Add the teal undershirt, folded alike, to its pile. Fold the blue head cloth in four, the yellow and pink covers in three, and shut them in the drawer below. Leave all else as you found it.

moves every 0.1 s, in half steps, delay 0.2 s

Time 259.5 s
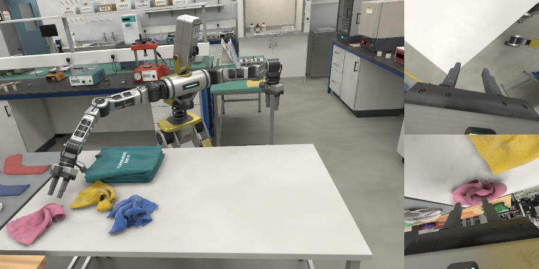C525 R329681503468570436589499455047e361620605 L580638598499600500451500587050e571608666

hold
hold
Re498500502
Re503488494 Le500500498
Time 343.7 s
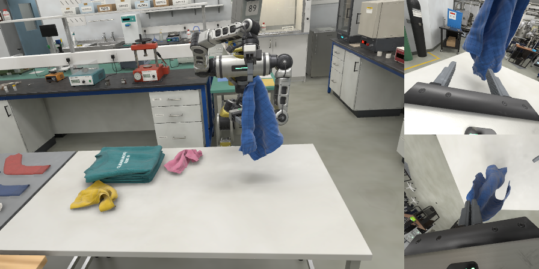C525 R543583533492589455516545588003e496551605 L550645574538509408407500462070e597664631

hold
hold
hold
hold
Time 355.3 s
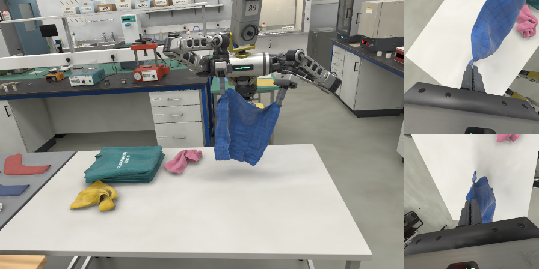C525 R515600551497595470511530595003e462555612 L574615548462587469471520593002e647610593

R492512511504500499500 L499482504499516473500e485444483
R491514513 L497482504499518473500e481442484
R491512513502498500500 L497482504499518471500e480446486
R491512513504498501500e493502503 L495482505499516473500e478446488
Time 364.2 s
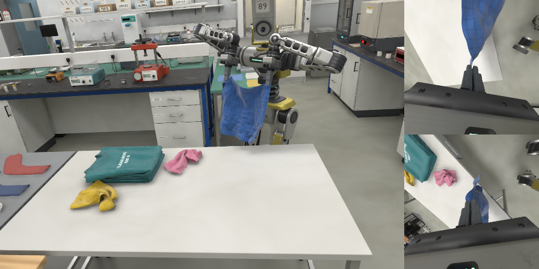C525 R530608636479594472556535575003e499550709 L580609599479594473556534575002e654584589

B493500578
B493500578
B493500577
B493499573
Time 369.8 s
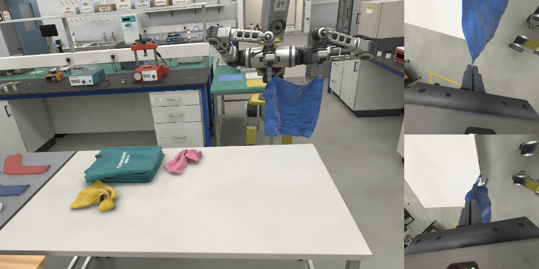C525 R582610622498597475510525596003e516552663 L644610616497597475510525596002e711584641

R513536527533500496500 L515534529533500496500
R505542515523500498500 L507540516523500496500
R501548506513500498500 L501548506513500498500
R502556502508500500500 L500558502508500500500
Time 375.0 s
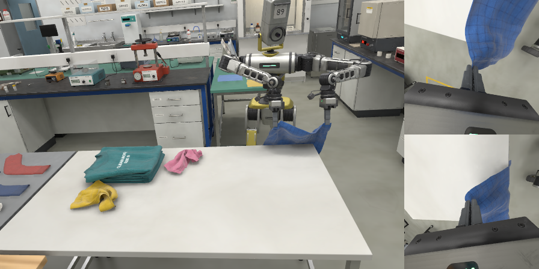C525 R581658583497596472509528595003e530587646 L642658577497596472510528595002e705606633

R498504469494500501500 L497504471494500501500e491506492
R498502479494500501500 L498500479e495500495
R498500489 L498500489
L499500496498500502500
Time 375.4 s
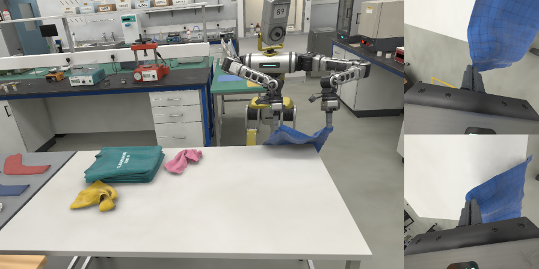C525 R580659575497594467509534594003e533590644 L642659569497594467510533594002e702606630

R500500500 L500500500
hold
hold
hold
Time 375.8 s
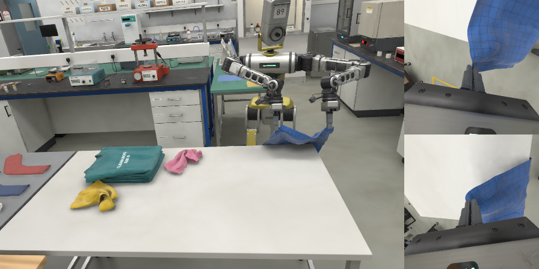C525 R580659575497594466509534594003e533590644 L642659568497594466509534594002e702606630

hold
hold
hold
hold
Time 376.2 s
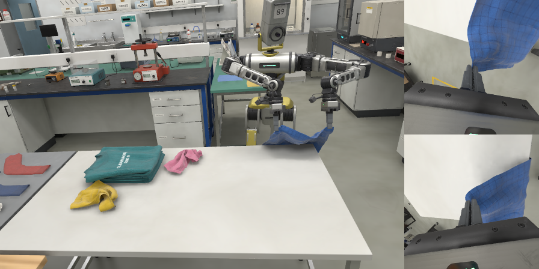C525 R580659575497594466509534594003e533590644 L642659569497594466509534594002e702606630

hold
hold
hold
hold
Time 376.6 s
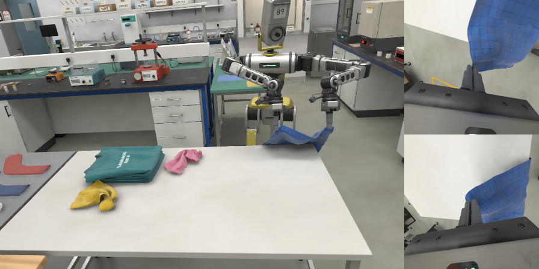C525 R580659575497594466509534594003e533590644 L642659569497594466509534594002e702606630

hold
hold
hold
hold
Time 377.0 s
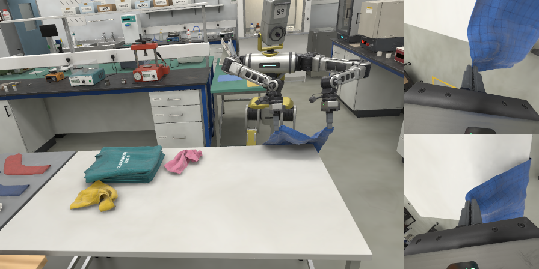C525 R580659575497594466509534594003e533590644 L642659569497594466509534594002e702606630

hold
hold
R500502492498500500500 L500502492498500500500
R498506481496500501500 L498506481494500499500
R497510471492500500500 L497510473492500500500
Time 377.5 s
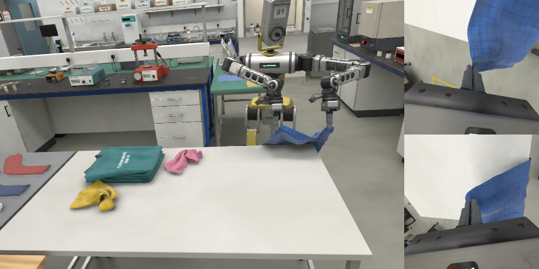C525 R580659575497594466509534594003e533590644 L642659569497594466509534594002e702606630

R497512465490500500500 L497512465489500502500
R497512463489500502500 L497512463489500502500
R495512462489500502500 L495512462490500500500
R496512467490500500500 L497510465490500500500
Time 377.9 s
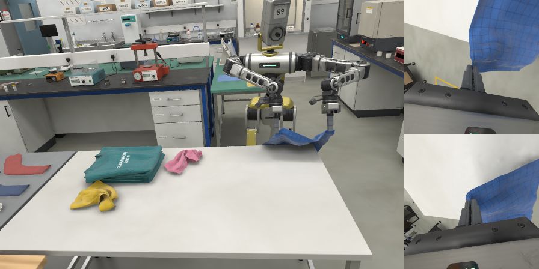C525 R579661568496592461509539591003e536594643 L641661562496592460509540591002e700608628

R496508469490500500500 L498510469492500500500
R498506477494500501500 L498508477494500501500
R501504484496500501500 L499504485494500501500
R500502492 L500500492
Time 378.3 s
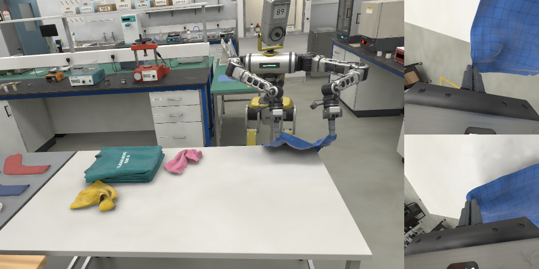C525 R578663562496589455509545589003e539597643 L641663556496589455509545589002e698609627

L500500498
hold
hold
hold
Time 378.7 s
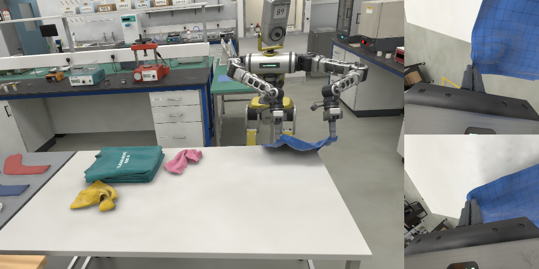C525 R578663560495588453509547588003e540598642 L640663553496588453509547588002e697609627

hold
hold
hold
hold
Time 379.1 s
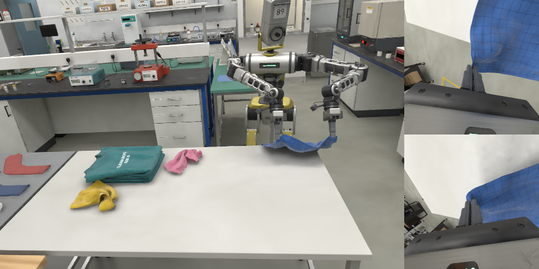C525 R578663560495588454509547588003e540598642 L640663554496588453509547588002e697609627

hold
hold
hold
hold
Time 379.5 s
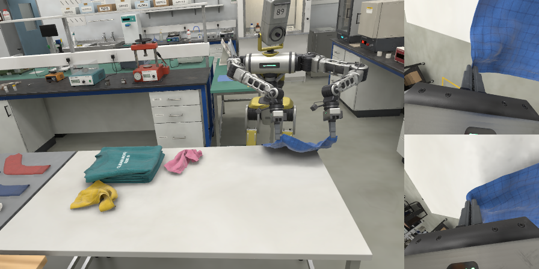C525 R578663560495588454509547588003e540598642 L640663554496588453509547588002e697609627

hold
hold
hold
hold
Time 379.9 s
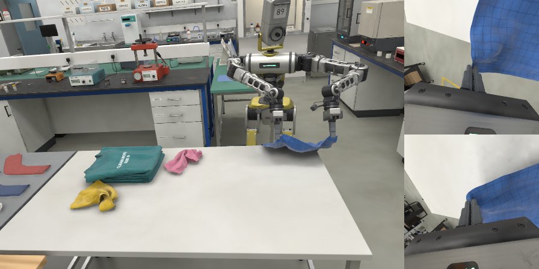C525 R578663560495588454509547588003e540598642 L640663554496588453509547588002e697609627

hold
hold
hold
hold
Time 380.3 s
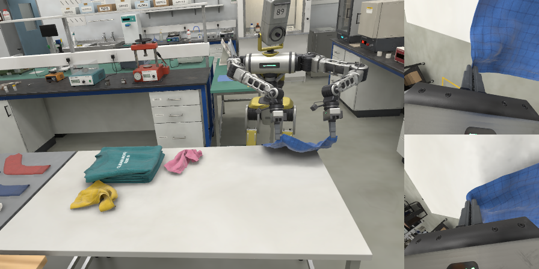C525 R578663560495588454509547588003e540598642 L640663554496588453509547588002e697609627

hold
hold
hold
R499504485494500501500 L499504485496500501500
R497508471490500500500e515512499 L497508471489498502500
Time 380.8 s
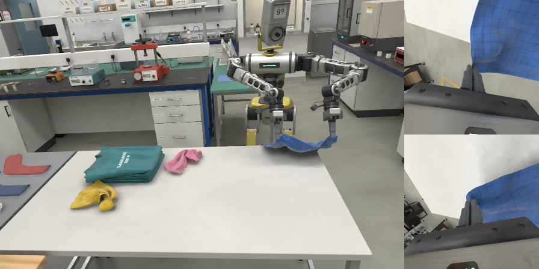C525 R578663560495588454509547588003e540598642 L640663554496588453509547588002e697609627

R497512463484500501500e516512499 L495512462483500503500
R499512465479500502500e515512497 L495512464481500502500
R499510485 L499510484
R500506508498500500500 L502506509500500500500
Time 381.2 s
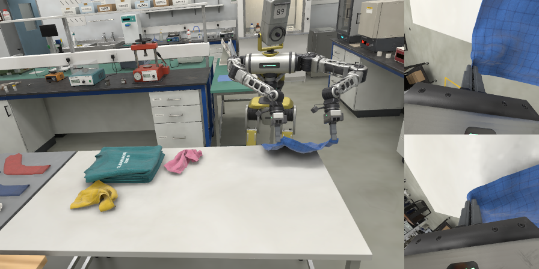C525 R578665555495585448509553585003e542600642 L640665549495585447508553584002e696611626

R502502533506500499500 L504504533506500499500
R505502548508500500500 L505502550508500500500
R505502556508500500500 L505502556508500500500
R505504558511500498500e472470507 L507504556508500500500e523492519
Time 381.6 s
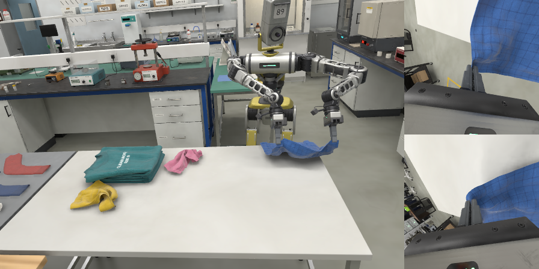C525 R578667556495583445508556583003e541600642 L640667549495583445508555583002e697611627

R504504554 L506506552506500499500e519492516
R505506548 L505506548e517494516
R504510544500500500500 L504508544500500500500
R504512542e479498504 L504512542498500500500
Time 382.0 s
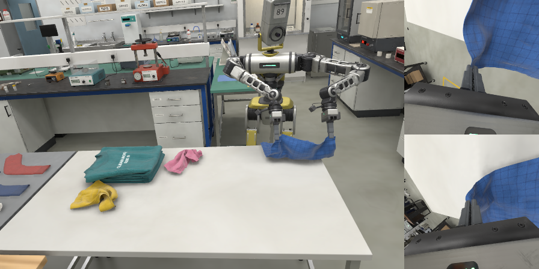C525 R579667567495586449509551586003e535593643 L641667561495586450508551586002e702610631

R506516544498500502500e471516504 L504516542498500500500
R506518542e461554503 L504516542498500500500
R503516535498500500500e454576505 L503516537
R501516529498500500500 L502516531498500502500
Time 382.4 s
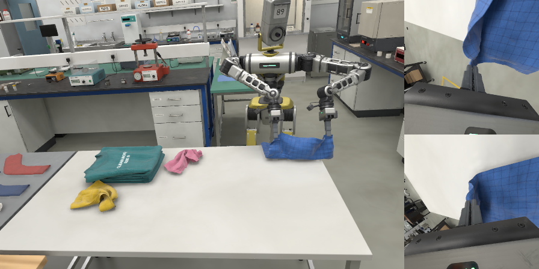C525 R580670578495585448508552585003e527596645 L642670572495586449508551585002e707611636

R502512523e478550508 L502514523
R503508517e487546506 L503508517
R500506508e491524504 L500504508
Re500506500
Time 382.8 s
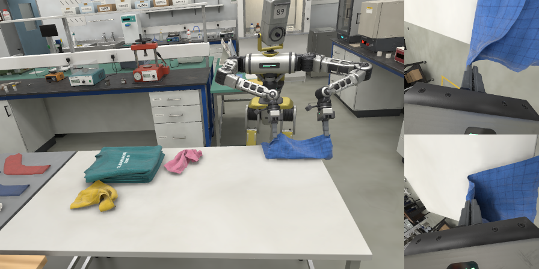C525 R581673584495585448508553585003e522608646 L643673578495585448508553585002e709611638

hold
R500500500
hold
hold
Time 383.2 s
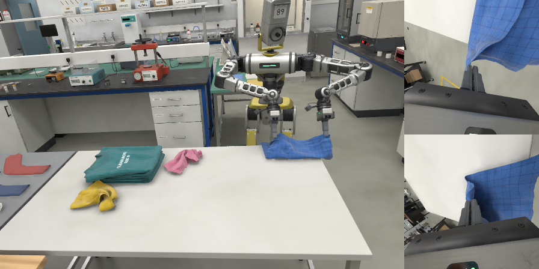C525 R581673585495585448508553585003e522609646 L643673578495585448508552585002e709611638

hold
R500502500
hold
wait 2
R497502507498500500500e489518506 L501502506496500499500
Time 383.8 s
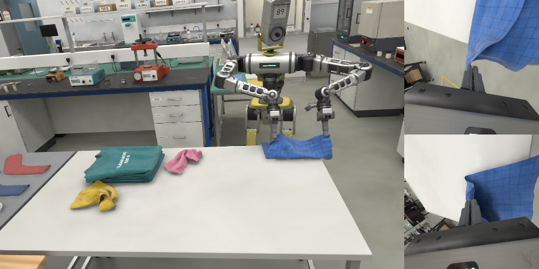C525 R581674585495585448508553585003e522609646 L643673578495585448508552585002e709611638

R491504515494500501500e475536513 L501504515494500499500
R483506523492500500500e468550520 L502506523492500500500
R480506529489500502500e466560526 L503508527490500500500
R482510531489500502500e470562529 L504512529488500500500
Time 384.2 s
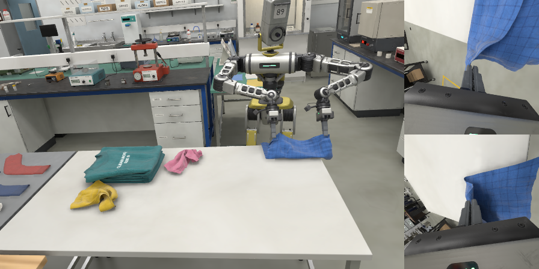C525 R579674587495584445508555583003e519613647 L643674580495584446508555583002e710611639

R486512532489502502500e476556528 L504514529487500502500
R490512531487502502500e482554529 L503514529489502502500
R494512529487500502500e486554530 L503514529490502500500
R496516530487500502500e490554531 L503516529488500500500
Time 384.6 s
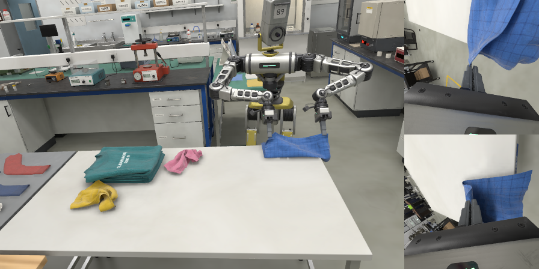C525 R576677594494578438508562578003e512628655 L644677588494578438508562578002e713613643

R498518530487500502500e494552531 L503518529487500502500
R498518530487500502500e496550532 L504518529487500502500
R501520529489500502500e498548532 L504520529487500502500
R501520527490500500500e500542531 L503520527489500502500
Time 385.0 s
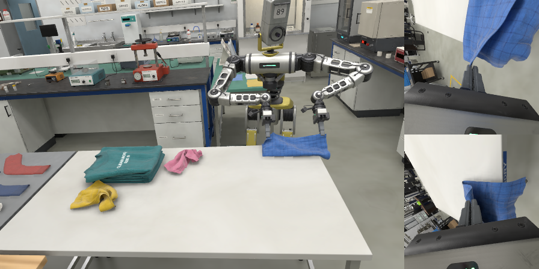C525 R575680600493573432507568573003e511637660 L644680593493573432508568573002e714614645

R502518523490500500500e501536529 L502516523492500500500
R501514516494500501500e502528523 L501512516494500501500
R500510512496500501500e501518516 L500510512494500501500
L501506506
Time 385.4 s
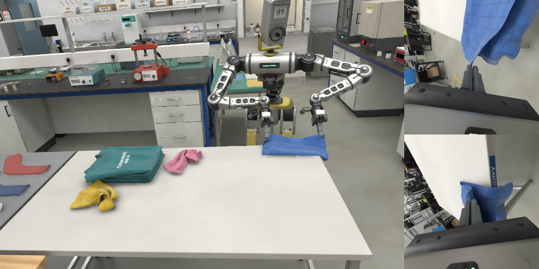C525 R575684606493568427507574567003e510646666 L645684599493568427507573568002e714617647

hold
R502500500
hold
hold
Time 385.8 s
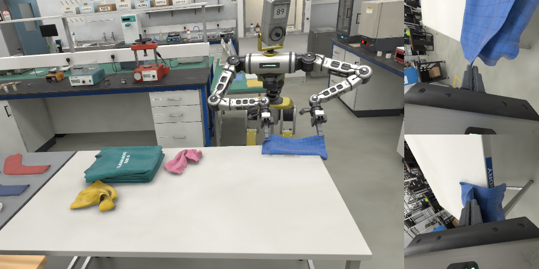C525 R575685607493567426507574566003e510648669 L645685600493567426507575566002e714618647

hold
hold
hold
hold
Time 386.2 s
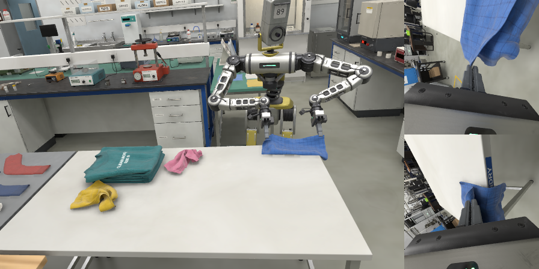C525 R575685607493567426507574566003e510648668 L645685600493567426507575566002e714618647

hold
hold
R500498498 L500498500
R499490496504500499500e504506503 L499490496504500499500
R500478492510500500500e507510503 L500478492511500498500
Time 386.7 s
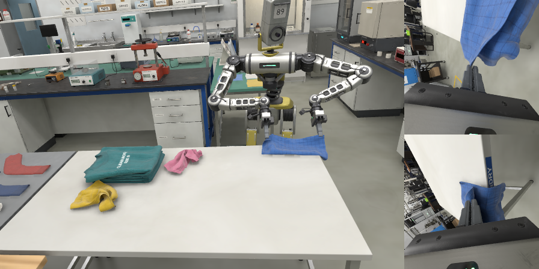C525 R575685607493567426507574566003e510648668 L645685600493567426507575566002e714618647

R498464489516500499500e513506496 L500462488516500499500
R498452487519500498500 L501450486521498498500
R498448487521500498500 L498446487523500498500
R498446487523500498500 L498448489523500498500
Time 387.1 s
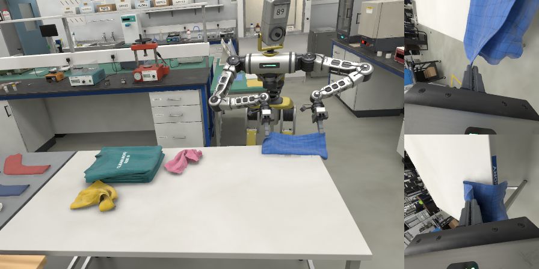C525 R575679605493573432508568573003e512649668 L645679598494573432507568573002e715615647

R500446492523500498500 L499448494523500498500
R501446496523500498500e513464466 L499446496523500498500
R500446500523500498500 L500446500523500498500
R500444502521500498500 L499446504521500498500
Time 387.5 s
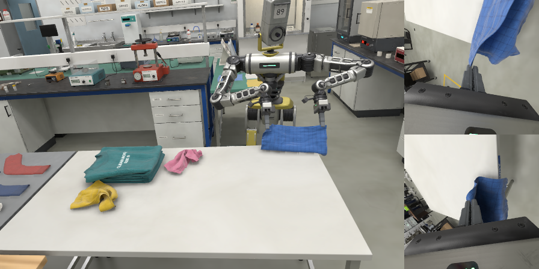C525 R575666603495585447508553584003e516642660 L645665595495585447508553584002e715608647

R499442506519500498500 L497442507519500498500
R497440507516500499500 L496440509519500498500
R494438509515500499500e505456476 L496438511517500497500
R492436511515500499500e492438476 L493438513516500499500
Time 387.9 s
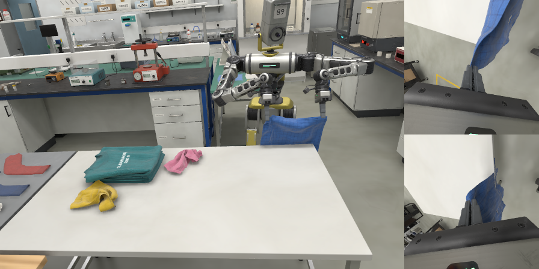C525 R575655603496591458509542590003e518637656 L644654596496591458509542590002e715606645

R489436514516500499500e486428479 L491438515516498499500
R489440516517500497500e483426484 L489438514516500499500
R489444516517500497500e482432490 L487442516515500497500
R486446518516500499500e487440493 L486448518515500497500
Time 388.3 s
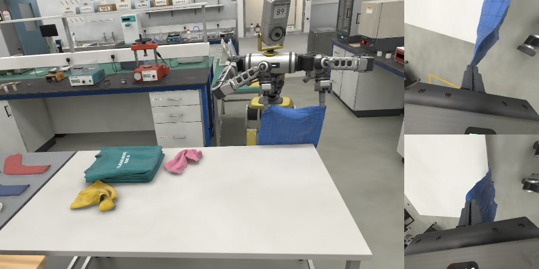C525 R573641606497595469509531595003e518625651 L643641599497595469509531595002e712602641

R486454518516500499500e486444497 L486454518516500499500
R484460517515500499500e484450501 L484460517516500499500e478478477
R478466518511502498500e480458506 L478466518513500498500
R470468521508500500500e469458512 L470470521508500500500
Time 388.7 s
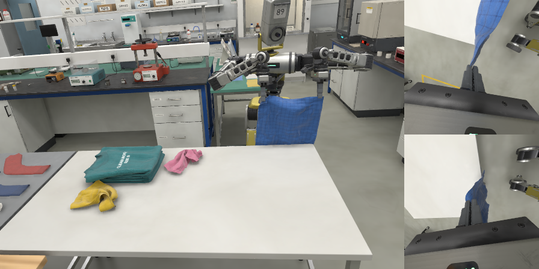C525 R570629610498598481509519598003e513609649 L639629604498598482510518598002e706597634

R459472525508500500500 L459474525506500499500
R452472525506500499500e449452531 L450472525506500499500e457472469
R446476528506500499500e441442542 L444476526506500499500e456462473
R441478529506500499500e444448548 L441478529506500499500e456460475
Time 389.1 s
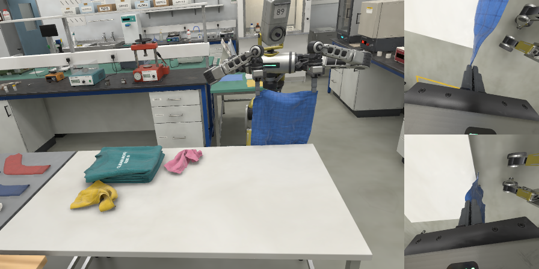C525 R563624615499599486510514599003e508603652 L633624608499599486510514599002e701594630

R441482529506500499500e450458549 L441482529508500500500e453458479
R444486526506500499500e454462550 L444488528e453464481
R448494527506500499500e460470549 L448496525506500501500e455476481
R450504525506500499500e462480548 L450504525
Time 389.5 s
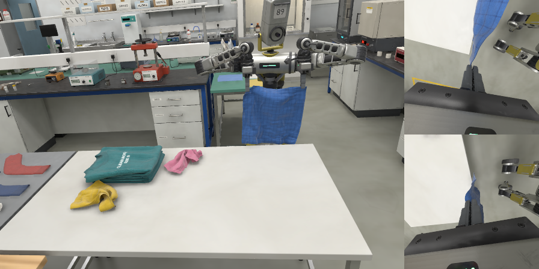C525 R550619621499600490510510599003e496592662 L620619614500600491510509599002e691585625

R449514523e464484550 L451514523504500501500
R451522521e466488550 L451520523
R471516515502500500500e479490533 L469516514
R491506506
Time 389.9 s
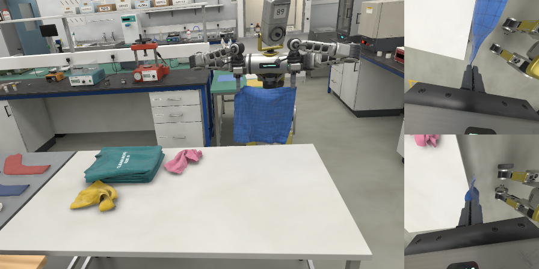C525 R539621626500600493510507599003e488587672 L609621619500600494510506599002e681582621

L502502498502500500500
hold
hold
hold
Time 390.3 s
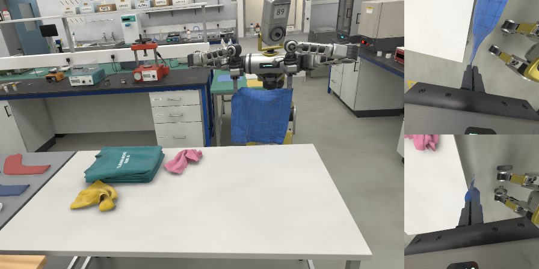C525 R537622627499600494510506599003e485586677 L607622620499600495510505599002e678582619

hold
R478518508 L480518510
R458538518 L457538520502500500500
R451550523502500498500 L451550523
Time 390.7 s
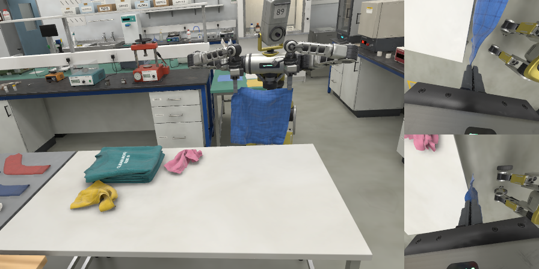C525 R537623627499600494510506599003e485586677 L606622620499600495510506599002e677582619

R457552520 L457550520502500500500
R471550515504500501500 L471550515502500500500
R480548508 L478548508
R488546498500500500500 L489546496500500500500
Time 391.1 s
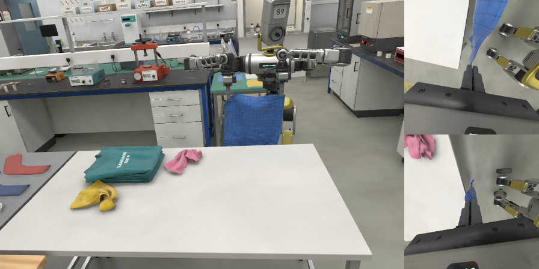C525 R527633632500600495510505599003e479592685 L597633625500600496510504599002e669584616

R493544484496500499500 L495546485498500502500
R496544467494500501500 L496544467494500501500e505516497
R497544451492500500500 L495542452492500500500
R495536444492500500500 L494536446492500500500
